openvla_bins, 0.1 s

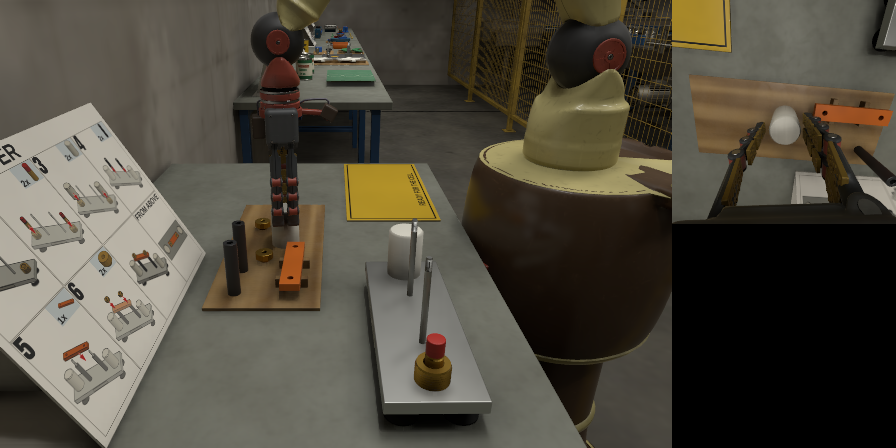R -91 -30 891, 0 91 40, 14 40 -91, 61. Camera 410, 0 -91 -41

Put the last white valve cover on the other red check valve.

128 128 128 128 128 128 77
